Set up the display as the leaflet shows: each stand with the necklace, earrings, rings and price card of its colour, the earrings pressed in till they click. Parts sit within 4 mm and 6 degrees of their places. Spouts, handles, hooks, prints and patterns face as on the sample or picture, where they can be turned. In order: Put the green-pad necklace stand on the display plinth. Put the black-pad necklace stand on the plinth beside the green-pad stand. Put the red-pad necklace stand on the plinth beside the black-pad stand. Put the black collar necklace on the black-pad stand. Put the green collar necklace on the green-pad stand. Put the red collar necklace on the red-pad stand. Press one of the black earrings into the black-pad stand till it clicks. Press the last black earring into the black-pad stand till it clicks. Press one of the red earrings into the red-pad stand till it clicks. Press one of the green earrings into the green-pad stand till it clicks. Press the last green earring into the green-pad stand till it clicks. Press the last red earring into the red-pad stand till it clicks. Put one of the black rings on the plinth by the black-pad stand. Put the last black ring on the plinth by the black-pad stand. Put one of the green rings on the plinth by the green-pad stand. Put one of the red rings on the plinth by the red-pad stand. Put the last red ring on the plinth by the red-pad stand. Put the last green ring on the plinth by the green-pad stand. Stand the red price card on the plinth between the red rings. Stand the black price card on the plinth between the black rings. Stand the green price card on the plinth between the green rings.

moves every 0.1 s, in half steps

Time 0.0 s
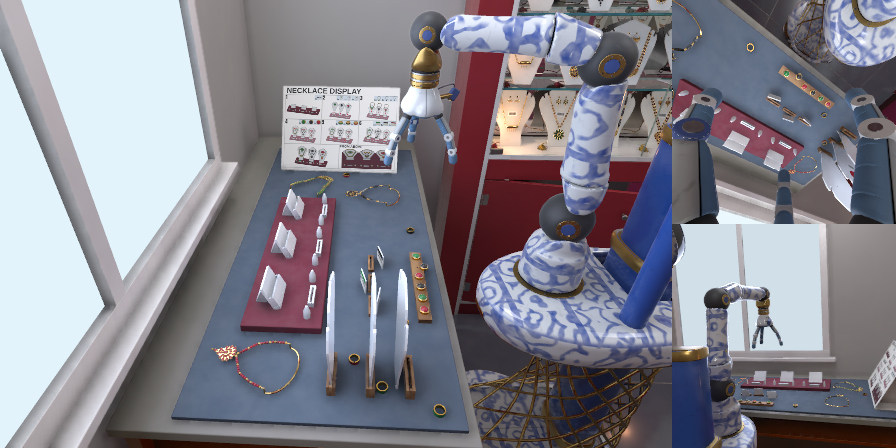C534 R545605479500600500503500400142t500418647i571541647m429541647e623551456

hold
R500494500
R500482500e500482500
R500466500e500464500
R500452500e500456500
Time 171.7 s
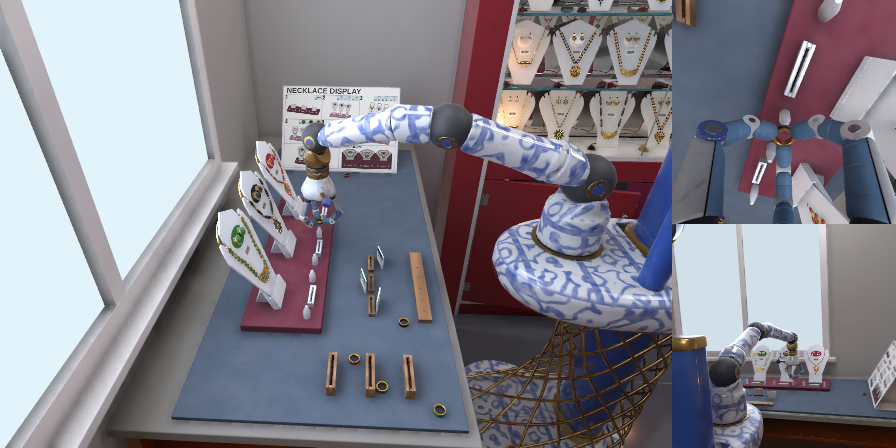C534 R487670503499600500403500524017t500483632i515508632m486508632e560588472

hold
hold
R497514499498500496500
R497530499496500495500
R498538501
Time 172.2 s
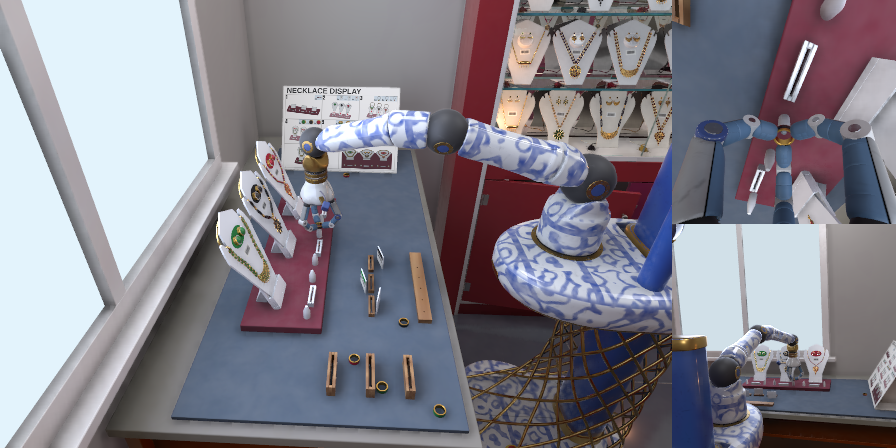C534 R486674503502600498403502524017t500483632i515508632m486508632e559591474

R500536500
R500534500500500500500
R500528500
R500516500
hold
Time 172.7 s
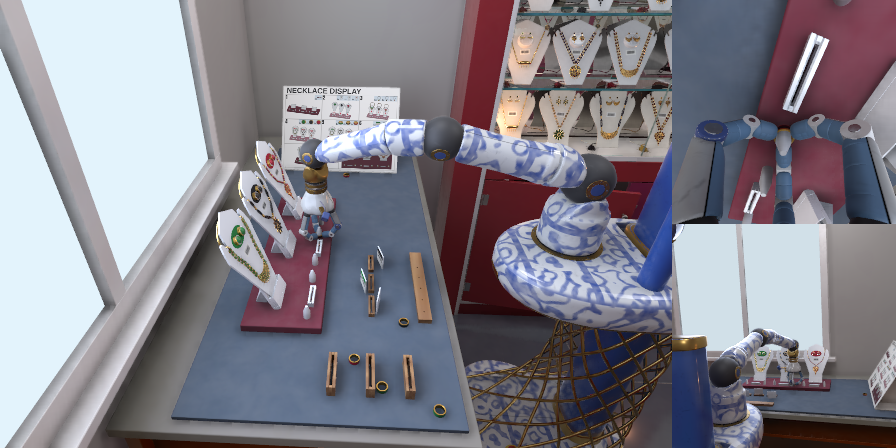C534 R486681503502600498403502524017t500483632i515508632m486508632e558596474

hold
R500500500t500504498i494497497m505496497
R500502500t500501499i498499499m502499499
Rt500499500i501500500m500501500
Rt500499500i501501500m499501500
Rt500498500i502501500m498501500
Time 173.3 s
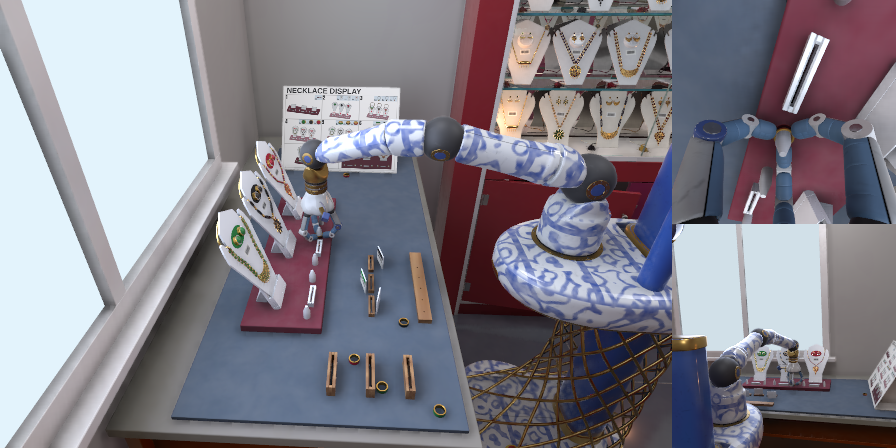C534 R486681503502600498403502524020t500482632i516508632m485509632e558596474

Rt500498500i502501500m498501500
Rt500497500i503502500m497501500
R500494500i502501500m497502500
R500476500t500498500i501501500
R503454497i500501500e504478489
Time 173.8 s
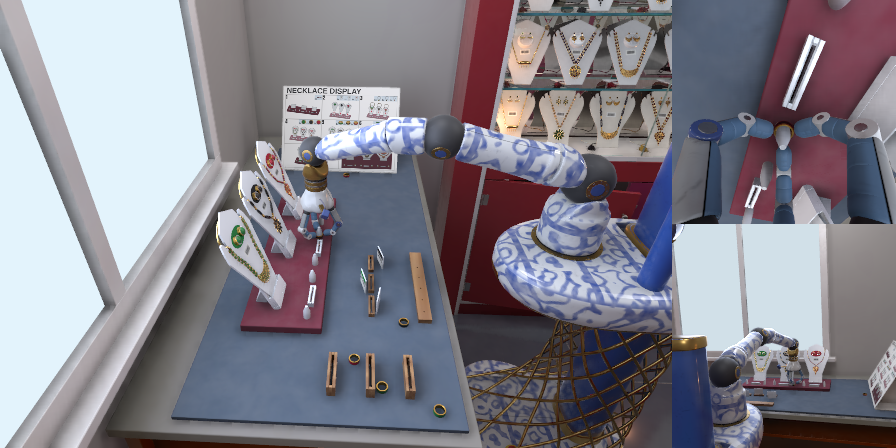C534 R486678503502600498403502524028t500478632i519510632m481511632e558595474

R509436485
R519430470500502500500
R536440447500504500500
R547458427502506499500
R552478414502506499500
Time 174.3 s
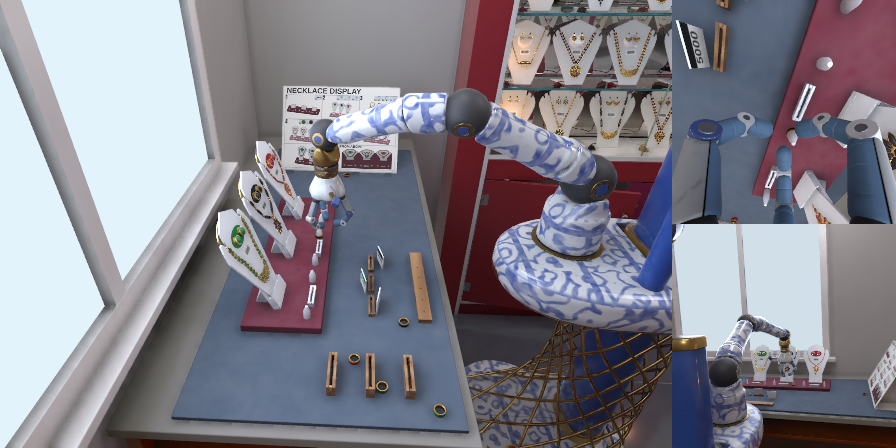C534 R494663490501600498404501527028t500478632i519511632m481511632e564578463

R554492409499506498500
R556498410499506498500
R556498410502506499500e543458435
R554498410502504499500e544464437
R554500410499504498500
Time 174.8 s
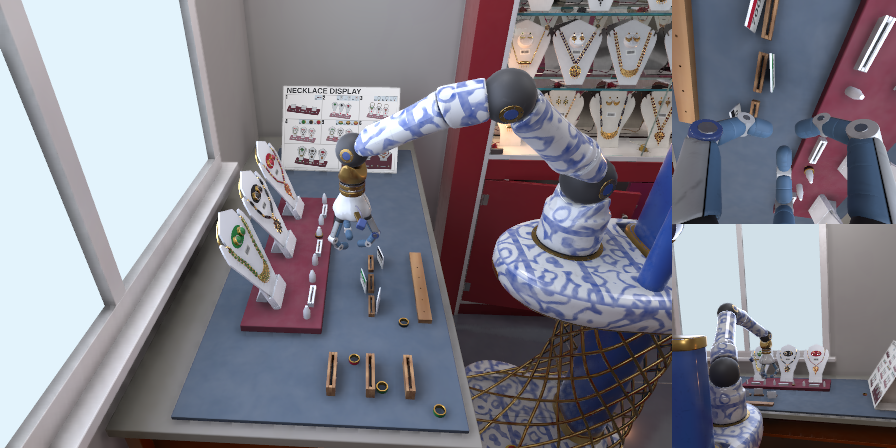C534 R509663465500600499405501531028t500478632i519511632m481511632e577563445

R554500410499506498500
R554500410502506499500
R554500410502506499500
R554504410499506498500
R553512413499506498500
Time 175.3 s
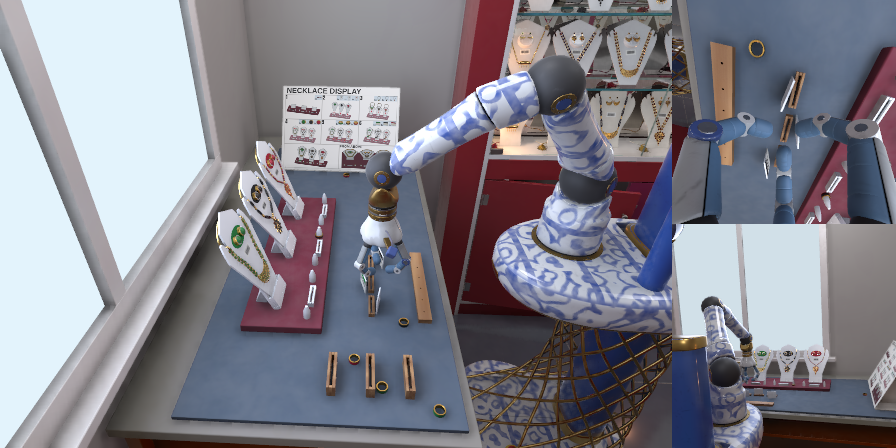C534 R524663441500600499407501537028t500478632i519511632m481511632e590556433

R551524416500504500500
R545536423500504500500e527506457
R539542435500504500500
R527540453
R518530472500502500500
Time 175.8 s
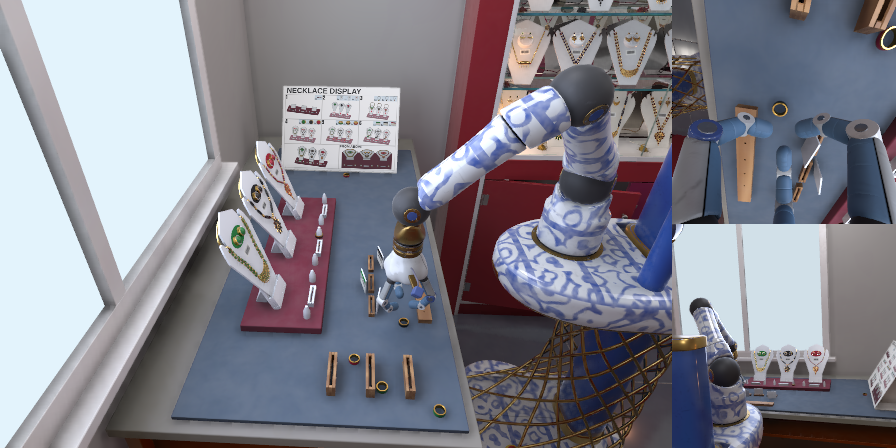C534 R535673424500600500408500540028t500478632i519511632m481511632e597557423

R510514487
R503504497
hold
hold
R500516500
R502532499
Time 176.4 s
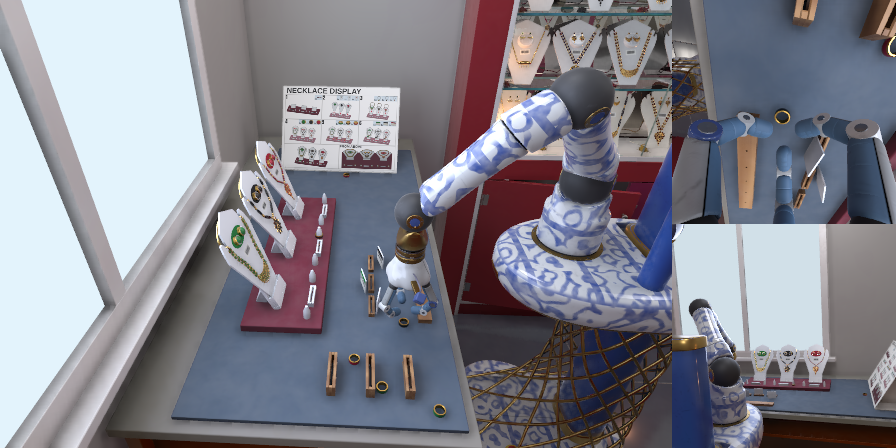C534 R536676423500600500409500540028t500478632i519511632m481511632e596558422

R502538499
R501536502
R503534501
R500528500
R500516500
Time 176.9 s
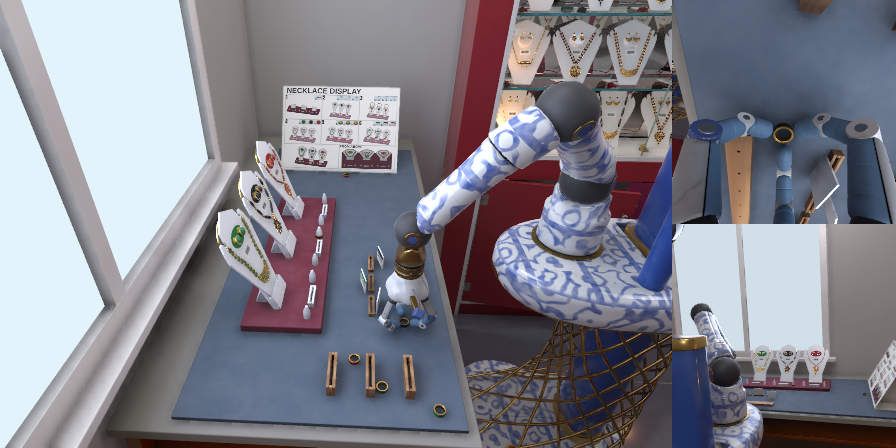C534 R536685423500600500409500540028t500478632i519511632m481511632e592563421

hold
hold
hold
Rt500505500i496498500m504498500
hold
Rt500505500i496498500
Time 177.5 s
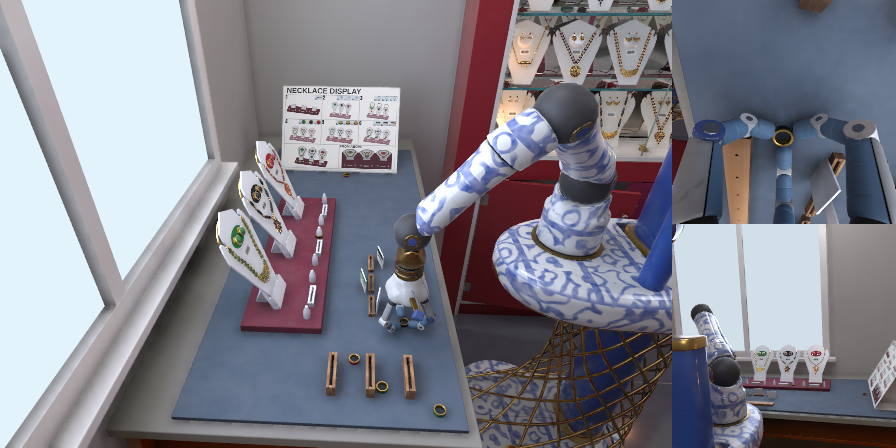C534 R536686423500600500409500540022t500481632i517510632m483510632e591563421

Rt500503500i496498500m504498500
Rt500499500i499500500m500499500
Rt500501499i497498498m503498498
Rt500504497i494496495m507496495
Rt500506496i492495494m509496494
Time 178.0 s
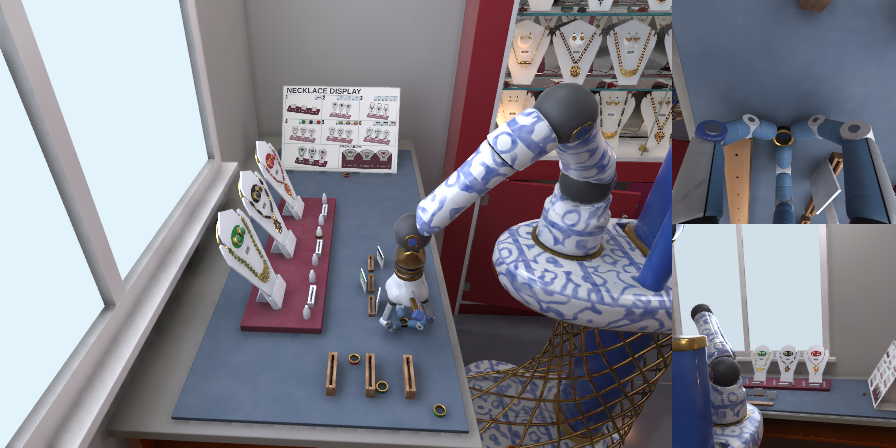C534 R536686423500600500409500540018t500483632i514508632m485508632e591563421

Rm508496495
hold
hold
R500484500i493496496
R499468503
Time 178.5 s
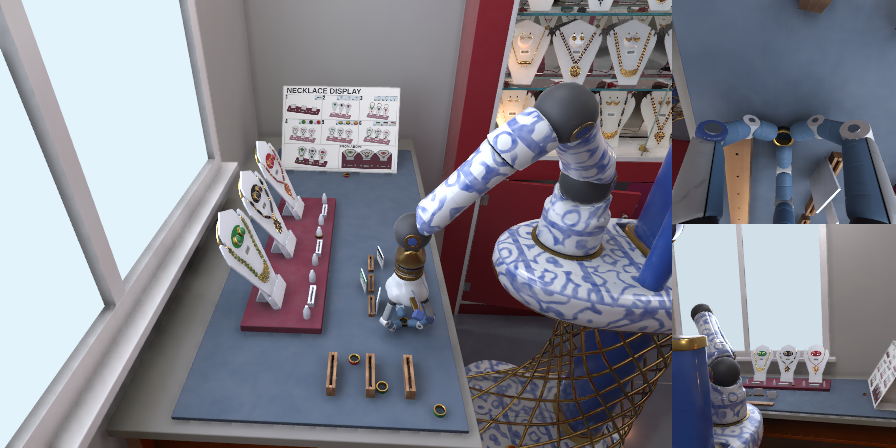C534 R536685423500600500409500540017t500483631i514508631m485508632e592563421

R493454510500498500500
R480446520500494500500
R459444540500488500500
R440448557499482498500
R432454569500478500500e465506535
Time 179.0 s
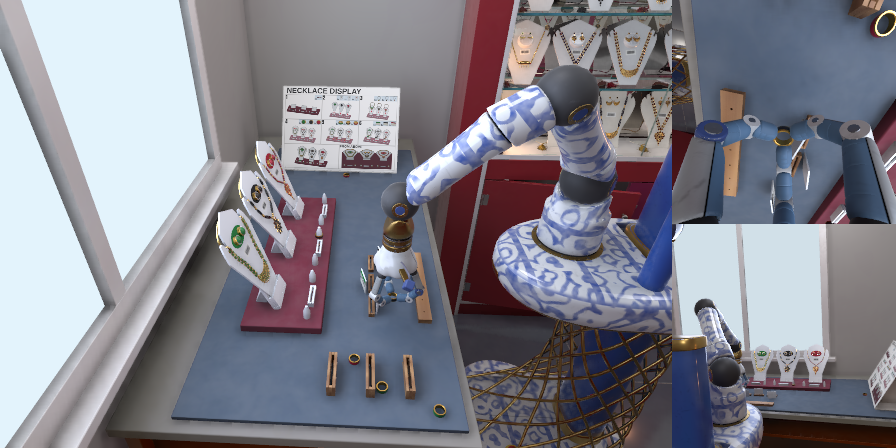C534 R528671431500600500405500532017t500483631i514508631m485508632e592558428

R430460575500478500500
R434468577500476500500
R436476583500474500500
R439484586501474502500
R442492587501472502500
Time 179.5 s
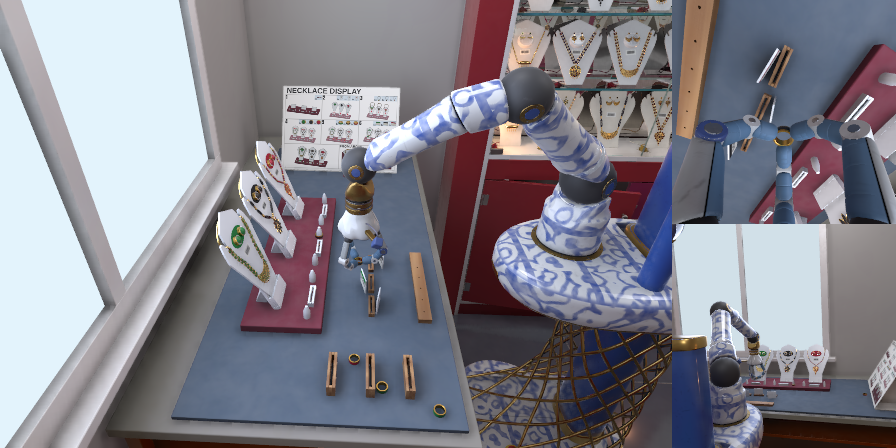C534 R510663453500600500400501510017t500483631i514508631m485508632e580562440

R438502587500474500500
R431512581500476500500
R424522562501482502500
R424528540501488502500
R437528521501494502500
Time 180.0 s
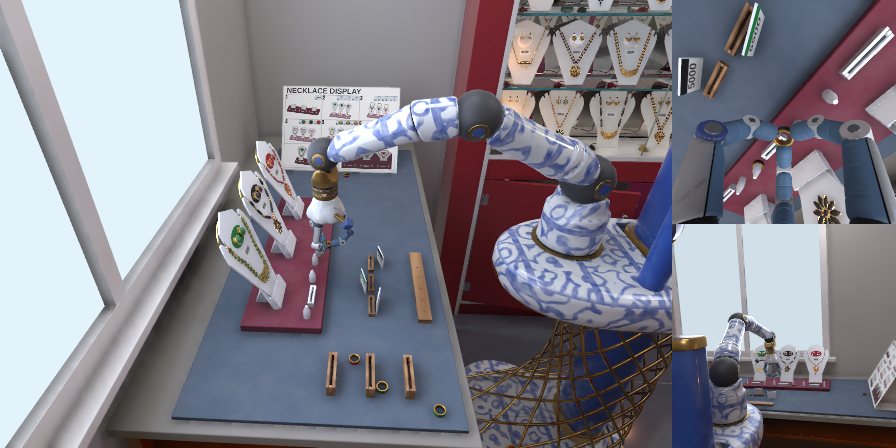C534 R491667471501600500401501490017t500483631i514508631m485508632e565578454

R456522509
R478510501499500503500
R493504499
hold
hold
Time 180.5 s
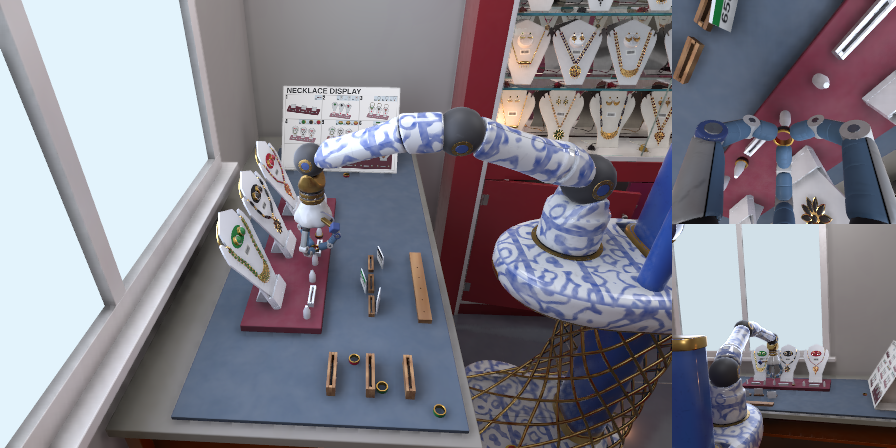C534 R485670472501600500401501489017t500483631i514508631m485508632e561585457

R498512496502500499500
R498526495503500497500
R498536496503500497500
R500536500501500497500
R500530500
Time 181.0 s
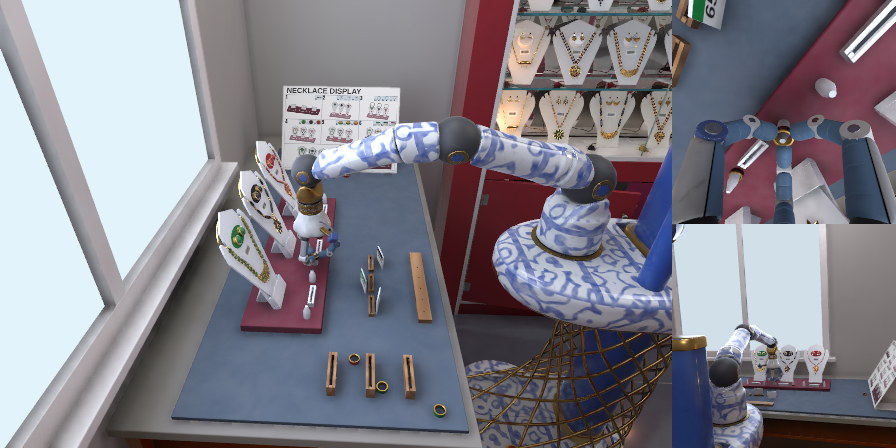C534 R485677472503600501401503489017t500483631i514508631m485508632e559590456

R500526500
R500516500
hold
hold
Ri493497496m507495495
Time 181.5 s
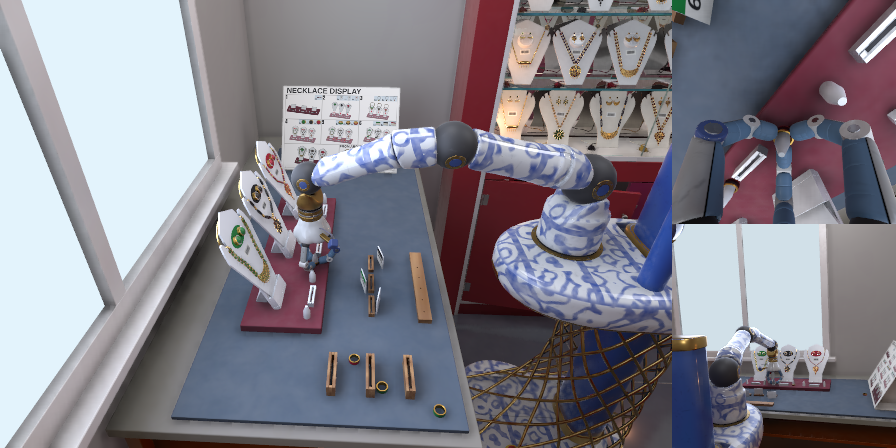C534 R485681472503600501401503489017t500483631i514508631m485508632e559592457

Rt500503498i495498497m505496496
Rt500501499i498499499m502499499
R500500500t500499500i501500500m500501500
R500502500t500499500m499501500
Rt500498500i502501500m499501500
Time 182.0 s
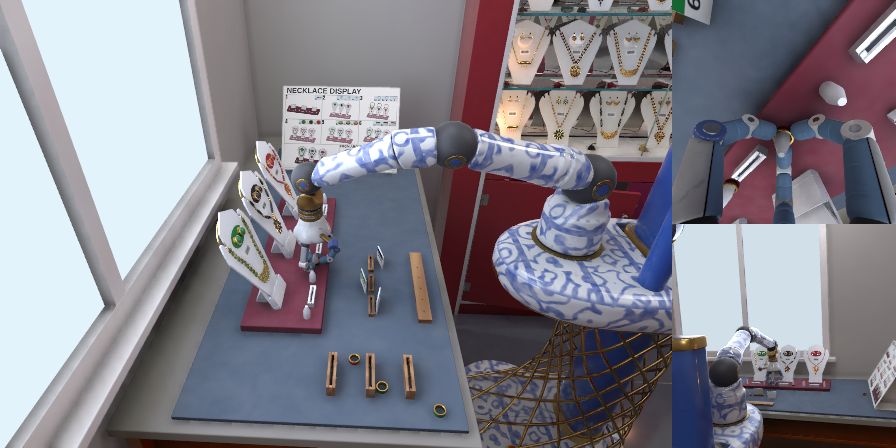C534 R485681472503600501401503489020t500482632i515508632m484509632e559592457

Rt500498500i502501500m498501500
Rt500497500i503502500m498501500
Rm498501500
R500494500m498501500
R500474500t500499501i501501501
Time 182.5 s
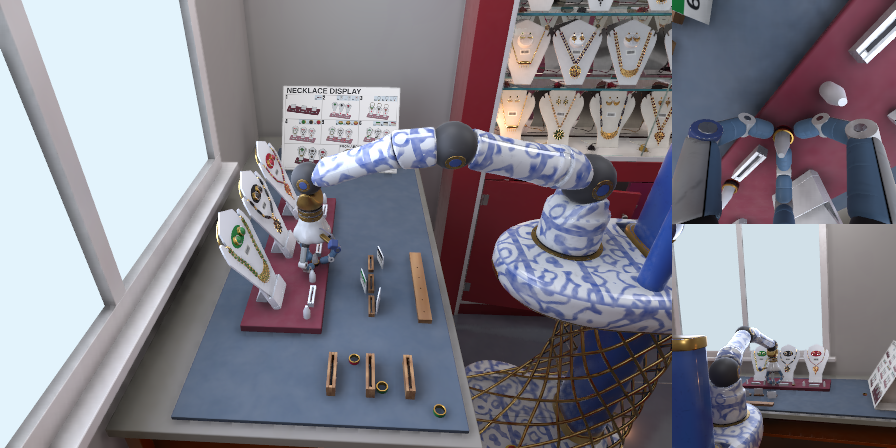C534 R485681472503600501401503489026t500479632i518510632m482510632e559592457

R503452497m499501501e509476490
R511438484
R521434464500502500500
R535444441500504500500
R546460421500504500500
